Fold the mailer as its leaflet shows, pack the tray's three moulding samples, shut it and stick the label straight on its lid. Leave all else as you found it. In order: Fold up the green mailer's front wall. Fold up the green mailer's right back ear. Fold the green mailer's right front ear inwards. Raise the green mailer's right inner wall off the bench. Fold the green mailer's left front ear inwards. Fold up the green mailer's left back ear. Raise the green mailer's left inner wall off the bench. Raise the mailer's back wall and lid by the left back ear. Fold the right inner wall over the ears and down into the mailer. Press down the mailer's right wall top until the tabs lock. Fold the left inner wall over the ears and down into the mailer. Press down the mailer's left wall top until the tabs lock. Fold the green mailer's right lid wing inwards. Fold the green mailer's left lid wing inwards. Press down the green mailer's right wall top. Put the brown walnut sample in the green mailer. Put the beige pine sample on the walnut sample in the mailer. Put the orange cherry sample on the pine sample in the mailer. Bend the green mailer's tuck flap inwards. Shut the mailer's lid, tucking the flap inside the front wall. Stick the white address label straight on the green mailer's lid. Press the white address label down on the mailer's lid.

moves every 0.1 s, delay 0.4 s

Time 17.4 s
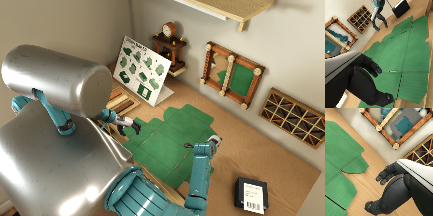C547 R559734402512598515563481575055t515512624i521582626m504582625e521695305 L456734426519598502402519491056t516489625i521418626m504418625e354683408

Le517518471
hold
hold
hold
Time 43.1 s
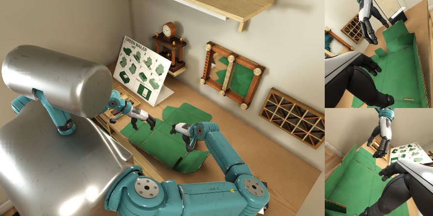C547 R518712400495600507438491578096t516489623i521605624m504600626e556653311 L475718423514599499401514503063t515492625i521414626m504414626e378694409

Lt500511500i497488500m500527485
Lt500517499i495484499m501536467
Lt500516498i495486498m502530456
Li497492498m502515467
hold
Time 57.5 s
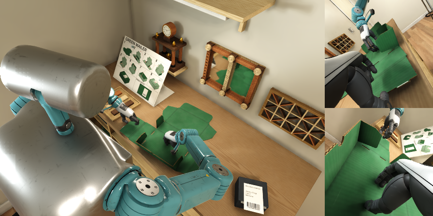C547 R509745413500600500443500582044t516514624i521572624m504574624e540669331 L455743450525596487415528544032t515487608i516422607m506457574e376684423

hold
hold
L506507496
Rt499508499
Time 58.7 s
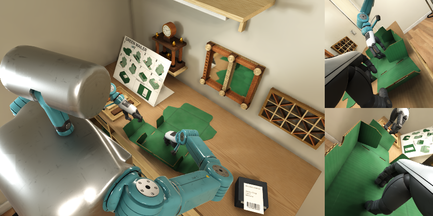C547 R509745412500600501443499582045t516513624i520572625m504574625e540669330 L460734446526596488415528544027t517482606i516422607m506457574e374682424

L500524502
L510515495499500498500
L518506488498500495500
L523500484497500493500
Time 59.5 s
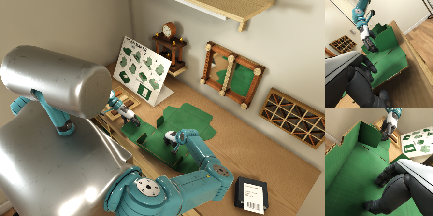C547 R509745412500600500443500582044t516513624i521572625m504574625e540669330 L458747448530594485416533543030t516484607i516422607m506457574e379686422

L514475486503500507500
L515475481506500513500
L519477477507500516500
L523481474508500517500
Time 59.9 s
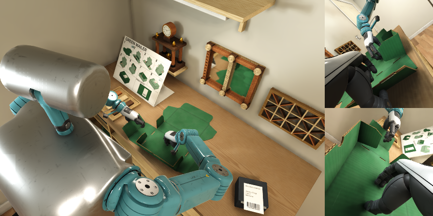C547 R509745413500600500443500582045t516512624i520571625m504574625e540669330 L465742442537591481419541542029t515484607i516422607m506457574e380688419

L524487473508500517500
L519492480506500512500
L510497491503500505500t501499499
hold
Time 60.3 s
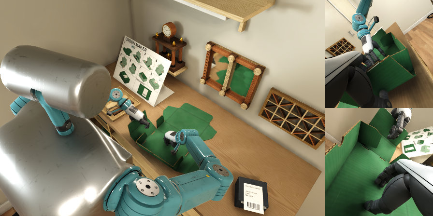C547 R509745413500600500443500582045t516513624i521571625m504574625e540669330 L471732434522597489414524545030t515484607i516422607m506457574e378684423

Lt501499499
hold
hold
L503490501498495501500
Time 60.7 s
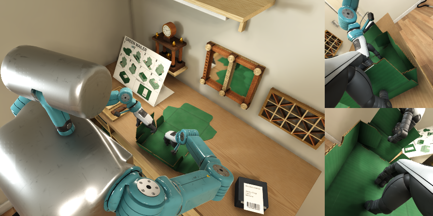C547 R509745413500600500443500582045t516513624i521572625m504574625e540669330 L478729426505600498411505546030t516484607i516422607m506457575e386683426

Ri500502500 L504480502495490502500t501500500
L505481504493486502500
Rt499507500 L505488505492484502500m501500499
Rt499508500i500500501 L504492505492484502500
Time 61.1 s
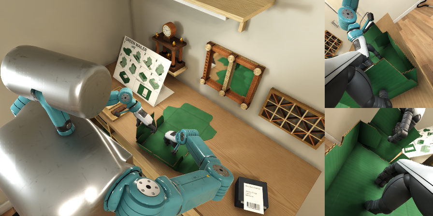C547 R509745413500600500443500582045t516513624i521571625m504574625e540669330 L477728426505600497411505546029t516483607i516422607m506456575e386683426

L504492505492484502500t500499499
L503493505492483503500
Ri500501500 L503493506491483503500
L504493507491483502500t500500499
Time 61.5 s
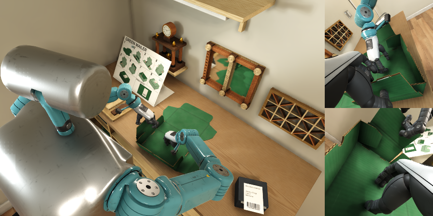C547 R509745412500600500443500582044t516513624i521572624m504574624e540669330 L479721427503599488404506526030t517484607i516422607m506456574e386682427

L505493507492483502500m499501500
L505495507492483503500
L505496508492483503500
L506497508492484502500
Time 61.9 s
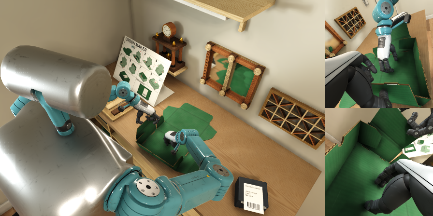C547 R509745412500600500443500582044t516513624i521572625m504574625e540669330 L480717428504597477400504501030t516484607i516422607m507456574e385683426

L506497509492484502500
L506499509492483503500
L506500509491483503500
L506501509491483502500t500501500
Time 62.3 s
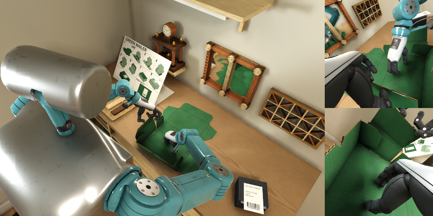C547 R509745412500600500443500582044t516513624i521572624m504574625e540669331 L482715430507594467403499477029t516484607i516422607m506457574e386684425

L506501510492484502500
L506502509492484502500
L506502509492483503500
L505503509492483503500
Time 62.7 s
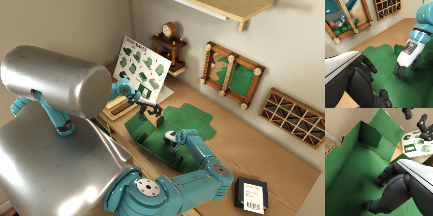C547 R509745412500600500443500582044t516513624i521572624m504574625e540669331 L484714433513590458411492454029t516483607i516422607m506457574e388685424

L505502509492484503500
L505503509492484502500
L505503508492483502500
L504503507492483503500
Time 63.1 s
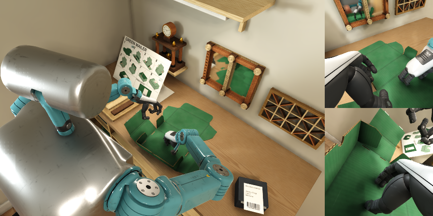C547 R509745412500600500443501582044t516513624i521572624m504574624e540669331 L487714436521585452425482436029t516484607i516422607m506457574e390687422

L504503507493485503500
L503502505495491502500
L502501503498496500500
L501501501500499500500
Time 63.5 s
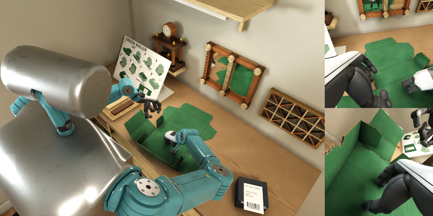C547 R509745412500600500443501582044t516513624i521572624m504574624e540669331 L489714439531580448444472423029t516484607i516422607m506457574e393688421

hold
hold
Lt500501501i500498501m500499501
Lt501509509i500489504m500496512
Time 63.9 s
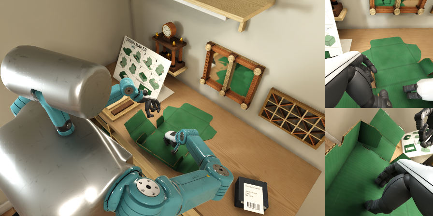C547 R509745412500600500443501582044t516513624i521572624m504574624e540669331 L489715441536577448454466418029t516484607i516422607m506457574e395689419

Lt501525513i501467506m498473535
Lt500539506i503457500m498436537
Lt498541491i506463494m499422519
Lt497527488m500444500
Lt499514491
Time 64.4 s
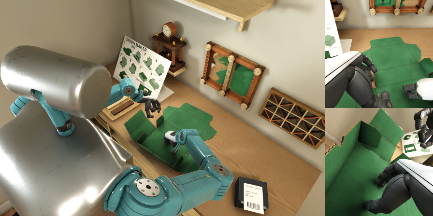C547 R509745412500600500443501582044t516513624i521572624m504574624e540669331 L489715440535578448453466418040t517489613i516414611m506455583e395689419

Lt501507494m500489495
Lt501503496
L507510505t500501498
L516526512499500501500
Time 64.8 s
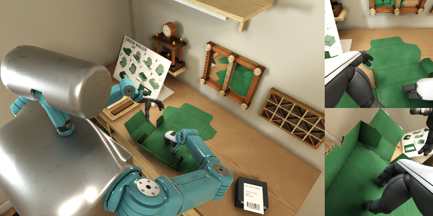C547 R509745412500600500443501582044t516513624i521572624m504574624e540669331 L489715440535578448453466418096t514531611i521372608m504377612e395689419

L518540513498500501500
L512547508498500501500
L501543499
L492530489
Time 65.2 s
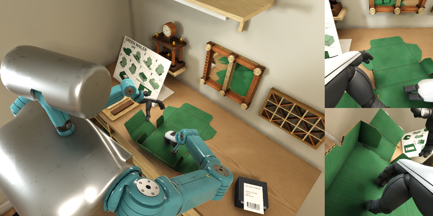C547 R509745412501600500443501582044t516513624i521572624m504574624e540669331 L491717441535578448453466418096t515536606i521371607m504370608e396689419

L490515486500499501500
L493503489
L495496493
L495492493i498502502m501502501e490499502
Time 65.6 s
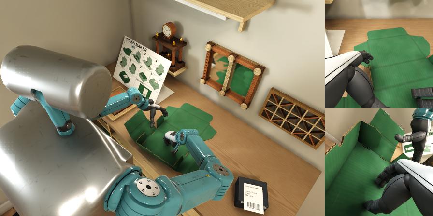C547 R509745412500600500443501582044t516513624i521572624m504574624e540669331 L494735443534577446454463419096t515536606i522371607m504369608e402690417

L494489491500500499500
L492488489501500498500i497504503
L490489485502501498500m501503502
L488490482503501498500i497506504m502504502
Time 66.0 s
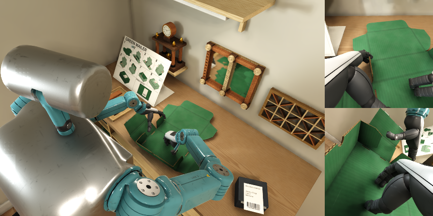C547 R509745412500600500443501582044t516513624i521572624m504574624e540669331 L491735439534577447454464419096t515536606i523368605m504367607e397693414

L487494478504499498500i497507504
L487498475504496498500i496506504
L488502475504494498500i496506504m503505503
L489505476503494499500m504506503
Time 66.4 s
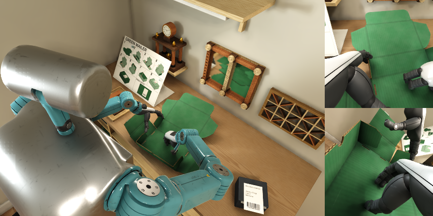C547 R509745412500600500443501582044t516513624i521572624m504574624e540669331 L487730434536578449453468418096t515536606i523367605m502367607e391693413

L491507478501494500500i495503501
L492509480500494501500i495501500m504507503
L493512483501496500500m504508504
L493514486503498498500i495498499m504508504
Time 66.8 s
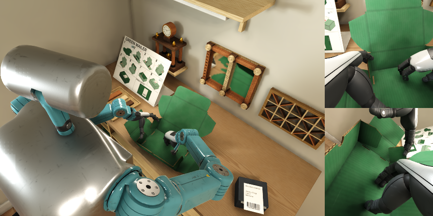C547 R509745412500600500443501582044t516513624i521572624m504574624e540669331 L482728425542580458458476413096t515536606i523372609m502367607e383696406

L495514490504500496500i495497498m505509505
L498512495504500496500i494496497m505510505
L500509499503500497500
Li494495496m505511505
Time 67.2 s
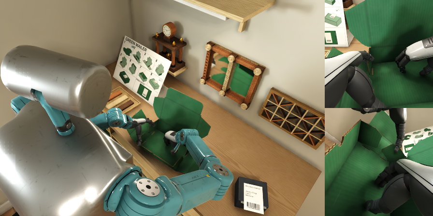C547 R509745412500600500443501582044t516513624i521572624m504574624e540669331 L479731418546582465464481409096t515536606i522375610m503367606e378699397

Li493495496m505511506
Li493495495m506512506
Li493494495
Li493494494m506513506
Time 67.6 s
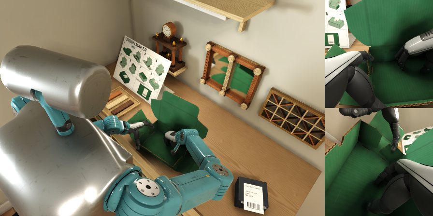C547 R509745412501600500443501582044t516513624i521572624m504574624e540669331 L478734417550582471463490408096t515536606i522374610m503367606e374699391

L501506498i492493494m506514507
L500509496i492493494
L499511495i492493493m507515507
L499511495i491493493m507516508
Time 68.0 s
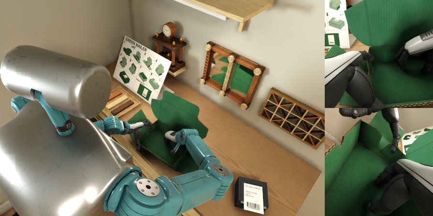C547 R509745412501600500443501582044t516513624i521572624m504574624e540669331 L478734417550582472463491407096t515536606i522373609m503367606e373699390

Lm507517508
L501508498i491492493m507519509
Lm507520509
Li490492492m507521509
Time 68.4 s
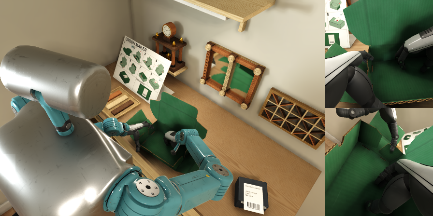C547 R509745412501600500443501582044t516513624i520572624m504574624e540669331 L477735416551582473464492407096t515536606i522372608m503366606e373699389

Li490492492
L501508498i490491492m507523510
L500510496
L500511496i489491491m507524510
Li489491491m508525510
Lm508526510
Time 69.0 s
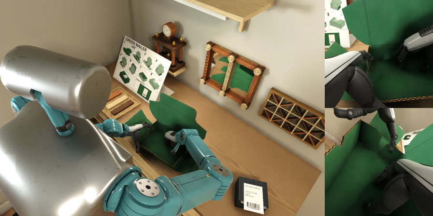C547 R509745412501600500443501582044t516513624i520572624m504574624e540669331 L477736415551582474464493407096t515536606i522372608m503365606e372700388

L502507499m508527510
Li488490490m508528511
Lt503498505m508529511
Lt505490510
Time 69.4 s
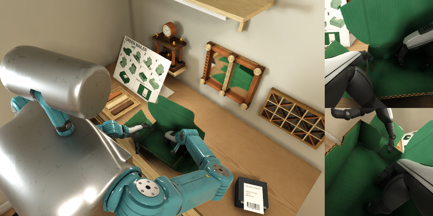C547 R509745412501600500443501582044t516514624i520572624m504574624e540669331 L477737414551582474464493407096t515536606i522372608m503365606e372700387

Lt506482513
Lt496486509
Lt492479509
Lt492469508
Lt497469506
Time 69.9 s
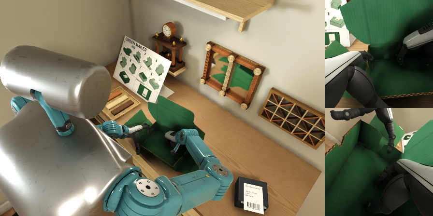C547 R509745412501600500443501582044t516514624i520572624m504574624e540669331 L477737414551582474464493407096t518533611i522372608m503365606e372700387

Lt498469503
Lt503469500
Lt505479500
Lt503491500
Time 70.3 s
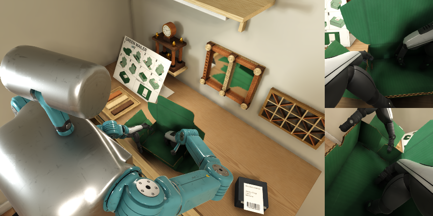C547 R509745412501600500443501582044t516514624i520572624m504574624e540669331 L477737414551582474464493407096t512508624i522372608m503365606e372700387

Lt504496500i488490489
Lt508496500i488489489m509528510
hold
R502504495t500507500 Lt504495500i493493494m506516508
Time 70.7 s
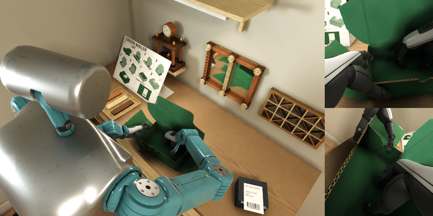C547 R509745412501600500443501582044t516514624i520572624m504574624e540669331 L476737414551582474464493407094t512478627i522372608m503365606e372700386

R504484492t499505500i501503501m500502501 Lt500494500
R505464491502500501500t500499500i501504501m500504501e521480484 L502506501t498494500
R507450492504500502500t500496500i500505500m500504500 Lt496494499
R511452488505499503500i500504500m500503500 Lt495494499
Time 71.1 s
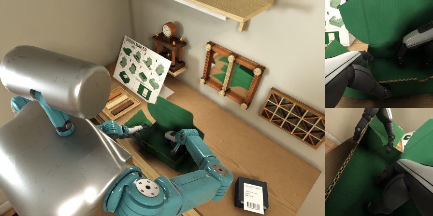C547 R509745412501600500443501582044t516514624i520572624m504574625e540669331 L476737414551582474464493407095t516479628i522371608m503365606e372700387

R520456484507499503500t500498500 Lt496495499i495497497m504510505
R528463479508500503500
R535471476509500503500
R539481473508499503500
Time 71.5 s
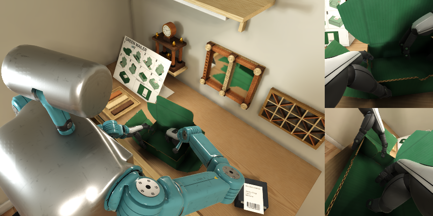C547 R511732409500600502443498582045t515517624i521577625m504578625e547663325 L477737414551582473464492407094t515477628i523370608m503365605e372700387

R541489471508499503500
R542495470508500504500
R543498469508500504500
R543503469508499503500
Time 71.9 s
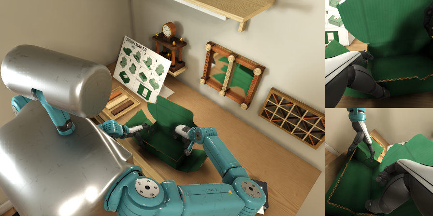C547 R521716401496599514443486581049t515515624i521579625m504579625e555656308 L477737414551582473463492407093t511476627i523370607m503365605e372699387

R542508469509499503500e495503472
R539516470509499503500
R536523473509500502500
R528533479508500502500
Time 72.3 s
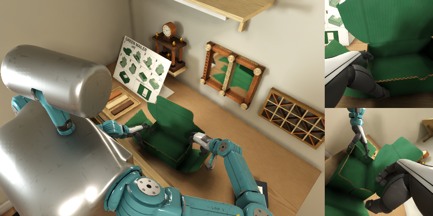C547 R538712388491596526443474578049t515515624i521579625m504579625e556655290 L477737414551582473463492407093t511476627i523370607m503365605e372699387

R517542487506499502500
R508538493504499501500
R503521498
hold
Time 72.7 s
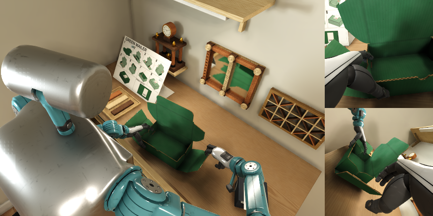C547 R555717376487592538444461573049t515515624i521579625m504579625e553658280 L477737414551582473463492407093t511476627i523370607m503365605e372700387

hold
hold
hold
hold
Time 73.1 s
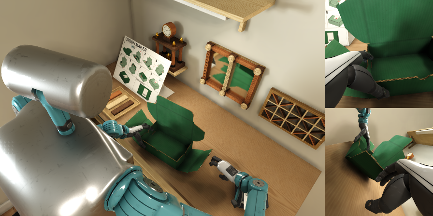C547 R560731372484588544444455570049t515515624i521579625m504579625e549667283 L477737414551582473463492407093t511476627i523370607m503365605e372700387

R501500501
hold
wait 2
R486499518505498504500
R473497535511497508500
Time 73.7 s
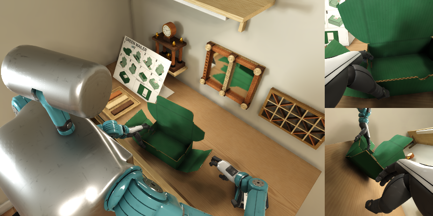C547 R560731372485589544444456570049t515515624i521579625m504579625e549667284 L477737414551582473463492407093t511476627i524370607m503365605e372700387

R466496538513497510500e483528521
R466495531513498510500e480528517
R465497527513498509500e478527515
R466498526512498508500e477525517
R467500525508499505500
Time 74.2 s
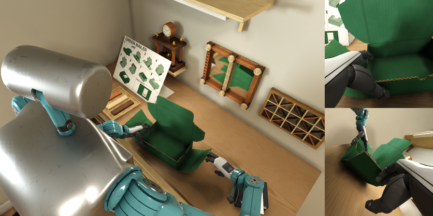C547 R554730379479584550445448565049t515515624i521579625m504579625e547671288 L477737414551582473463492407093t511476627i524370607m503365605e372700387

R469502524504499502500
R473503521
R478505517
R487504509i501502500
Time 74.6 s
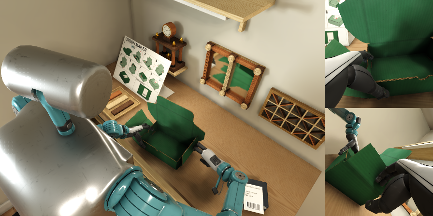C547 R539727392467570563452430552049t515515624i521578625m504579625e539682295 L477738414551582472463492407093t511476627i524370607m503365605e372700387

Ri501502500
hold
hold
R498503504493498496500t500505500i500495500m500495500
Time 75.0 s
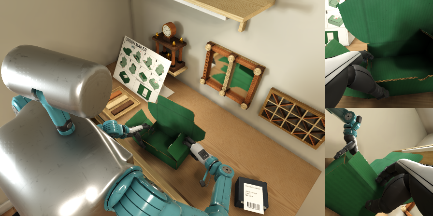C547 R528728400465567566453427549049t515515624i521578625m504579625e534687300 L477738414551582472463492407093t510476627i524370607m503365605e372700387

R496504506487496493500
R498505506485495490500t500501500m500495500
R499506505486495489500t500503500i500499500m500499500e519481510
R499507504486494488500t501507499i500498500m500499500
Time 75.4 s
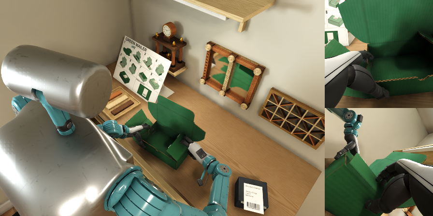C547 R527729401465568565452428550050t515515624i521581625m504579625e533687300 L477738414551582472463492407093t510476627i524370607m503365605e372700387

R500508504487493488500
R500507503488493488500
R500507503489493488500t500505500i500496500m500496500
R500507503490493489500
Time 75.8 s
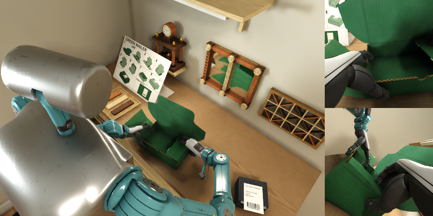C547 R526731402472584547439447559043t515517624i521576625m504575625e540681303 L477738414551582472463492407093t510475627i524370607m503365605e372700387

R501507502491494490500i500496500m500496500
R502507502493496491500t499504499i500496499m500496499
R503508502494498492500t499504499
R503508501495500493500t500504500m500498500
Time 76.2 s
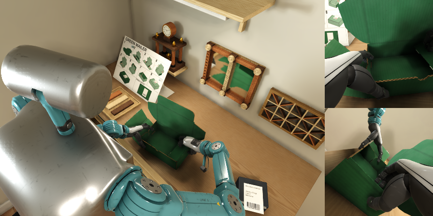C547 R526734403484594530425469559035t516523624i521573625m504573625e545674310 L477738414551582472463492407093t510476627i524370607m503365605e372700387

R502507501495501494500
R502507500496501495500t501502500i500498500m500498500
R502507499497500496500t500502500i500497501
R502507499498500497500t500503499i500496500m500497500
